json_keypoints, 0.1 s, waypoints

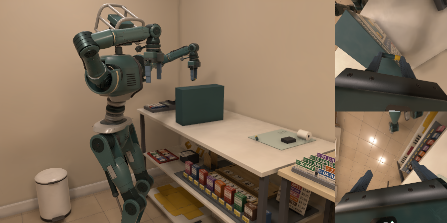R 342 -237 397, 0 0 -100, 0 100 0, 110. L 321 516 304, 1 0 -100, 12 99 0, 48. Base. Camera 857 -1412 562, -35 91 -24, 93 35 -2
{"right": {"points": [342.1, -236.6, 516.8, 342.1, -301.7, 396.8, 342.1, -171.7, 396.8]}, "left": {"points": [320.4, 515.9, 424.0, 325.1, 550.1, 304.2, 317.0, 482.5, 303.9]}, "base": [0.0, 0.0, 0.000]}

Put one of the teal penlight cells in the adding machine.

{"right": {"points": [342.5, -236.8, 516.7, 342.6, -301.8, 396.7, 342.5, -171.8, 396.7]}, "left": {"points": [321.4, 515.4, 423.1, 325.9, 545.1, 303.2, 318.3, 486.0, 303.1]}, "base": [-46.7, 22.4, 0.000]}
